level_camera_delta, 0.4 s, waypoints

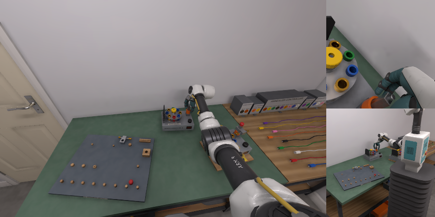R 184 556 689, 0 100 0, -39 0 92, 37, tips 16 21 124, 24 74 125, 6 72 125, -10 42 58, -22 40 52. Base. Head -22 38. Camera 1524, 0 62 78, 100 0 0

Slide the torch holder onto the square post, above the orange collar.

R491404488500496500501t499499500i500499500m501501500r500498508l500499505
